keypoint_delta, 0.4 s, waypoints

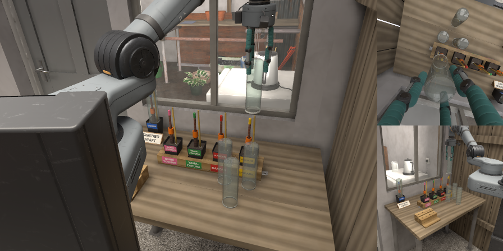R 212 280 889, 1 100 0, -76 0 -65, 53. Base. Camera 723, -3 48 87, 100 5 0

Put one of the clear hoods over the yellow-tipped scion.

R499626501496500498503499503 B500500500
